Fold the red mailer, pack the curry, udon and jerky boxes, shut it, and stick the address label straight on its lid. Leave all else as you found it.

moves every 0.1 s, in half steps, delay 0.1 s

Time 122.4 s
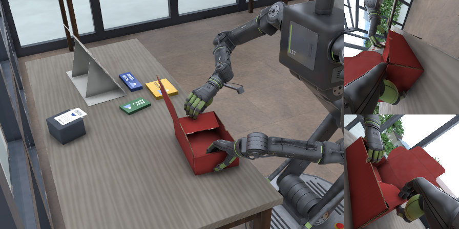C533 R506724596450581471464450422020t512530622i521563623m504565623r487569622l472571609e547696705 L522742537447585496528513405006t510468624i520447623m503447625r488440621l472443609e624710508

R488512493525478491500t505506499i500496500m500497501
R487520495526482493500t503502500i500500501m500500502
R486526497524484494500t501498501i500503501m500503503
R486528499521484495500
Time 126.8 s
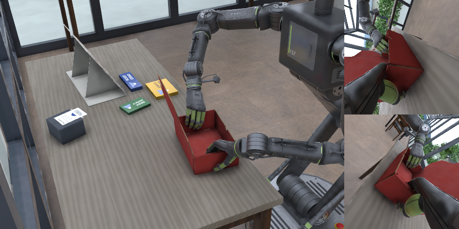C533 R506734597475595484526491404012t516539623i521566624m504566624r487566621l472566609e529665695 L522742537447584497527514405006t510468624i520446623m503447625r488440621l472443609e624710509

hold
hold
R498496499
R498494499
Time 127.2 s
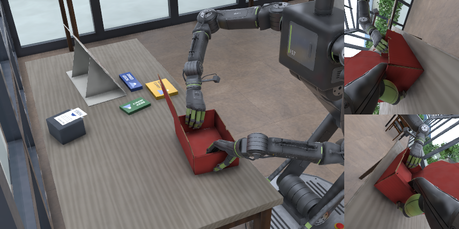C533 R506734597475595484526491404010t516540622i521565624m505565624r487565621l472566609e529665695 L522742537446584497527514405006t510468624i520446623m503447625r488440621l472443609e625710509

R498494499
R498494499
R498492499
R497492501
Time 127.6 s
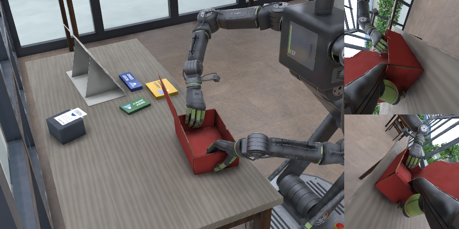C533 R506733597475595484526491404010t516540622i521564624m505565624r487566621l472566609e529665695 L522742537446584497527514405006t510468624i520446623m503447625r488440621l472443609e625710509

hold
hold
Rt503527487i499487496m500492498r500495499l501498500
hold
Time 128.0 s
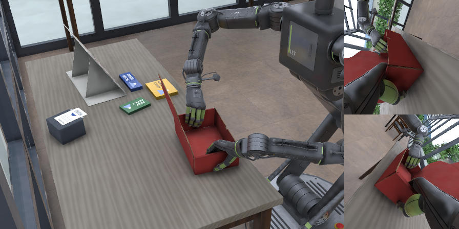C533 R506732597475595484526491404009t516541622i521564624m505565624r487566621l472567609e529664695 L522742537446584497527514405006t510468624i520446622m503447625r488440621l472443609e625710509

hold
R498508499493502508500t502524489i500490497l500498500
R499516502487504516500t501519491i500493498m500496498
R501520503486504520500t501516493i500495499m500497499
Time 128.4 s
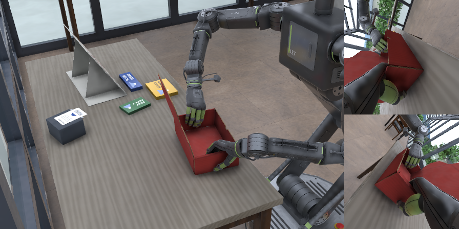C533 R505733597471594482525489404004t516543622i521561623m504563624r487564621l472566609e529665696 L522742537446584497527514405006t510468624i520446622m503447625r488440621l472444609e625710509

R502520501485504522500t500512495i500497499m500498499l501497499
R503520499483504521500t500510497i500498500m500498500
R503520499484502519500t500509497i500499500r501497499
R501514498490502513500t500509497m500499500l501498500
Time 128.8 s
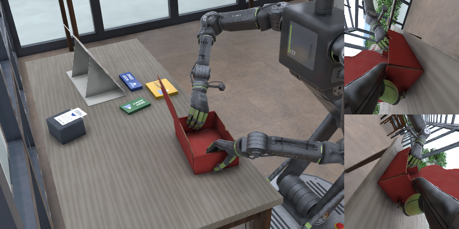C533 R505737598456586473525483405006t516541623i521561624m504563624r487564621l472567609e533671701 L522742538446584495529512405006t509468624i520447622m504448625r488440621l472443609e625710509

Ri500501500
R499506497t500508497
hold
R499508497t500507498i499498500r500498500
